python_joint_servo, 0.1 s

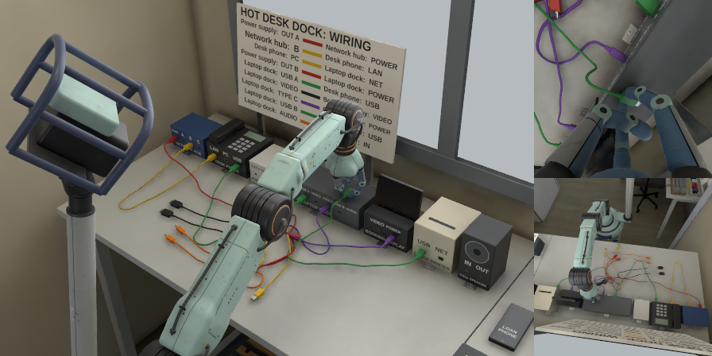R joints -7 41 32 1 87 3, 677 81 92, 11 5 -99, 99 5 11, 22, tips 0 29 102, 13 5 148, -14 5 148. Torso joints 41. Base. Camera -501 -759 1179, 59 56 -58, 65 -76 -7
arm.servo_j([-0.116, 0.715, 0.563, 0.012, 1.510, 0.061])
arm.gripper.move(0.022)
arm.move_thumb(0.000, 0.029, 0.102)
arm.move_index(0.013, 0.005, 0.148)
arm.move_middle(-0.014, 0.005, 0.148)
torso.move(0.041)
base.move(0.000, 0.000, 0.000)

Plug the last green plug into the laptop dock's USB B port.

arm.servo_j([-0.129, 0.658, 0.644, -0.018, 1.463, 0.105])
arm.gripper.move(0.008)
arm.move_thumb(0.000, 0.029, 0.103)
arm.move_index(-0.009, 0.002, 0.137)
arm.move_middle(0.007, 0.002, 0.139)
